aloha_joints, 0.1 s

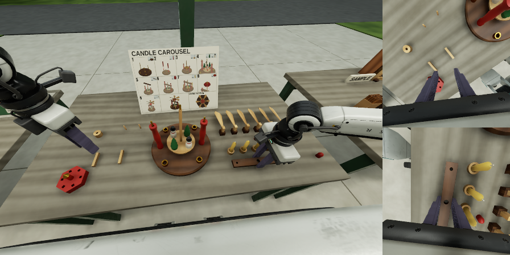R joints 96 72 -116 129 -102 73 -31, 332 -297 14, 1 0 -100, 100 0 1, 29. L joints 119 67 -114 120 -79 87 21, 381 300 148, 0 0 -100, -49 -87 0, 46. Torso joints 296. Base. Head -6 52. Camera 145 -7 498, 62 -6 -78, -10 -100 0
[2.074, 1.165, -1.995, 2.093, -1.380, 1.515, 0.365, 0.36, 1.683, 1.253, -2.033, 2.251, -1.780, 1.273, -0.543, 0.23, 0.296, 0.000, 0.000, 0.000, -0.098, 0.900]

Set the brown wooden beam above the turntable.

[2.074, 1.167, -1.995, 2.094, -1.380, 1.515, 0.365, 0.36, 1.712, 1.261, -2.007, 2.265, -1.742, 1.311, -0.548, 0.00, 0.296, 0.000, 0.000, 0.000, -0.098, 0.900]
